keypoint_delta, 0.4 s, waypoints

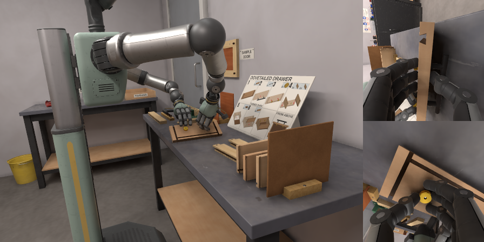R 97 282 1110, -16 84 51, -70 27 -66, 17, tips 0 -15 144, 23 9 145, 0 20 147, -23 10 144. L -2 285 1130, 15 50 -85, -9 86 49, 12, tips 0 16 145, 23 -14 146, 0 -14 146, -23 -13 146. Base. Camera 1141, -2 22 97, 100 7 0

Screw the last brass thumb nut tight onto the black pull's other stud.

R499502500491506487505493514t500502499i500502501m500490497r500502501 L501500500502488493500509505t500480491i500512495m500510496r500511495 B500500500
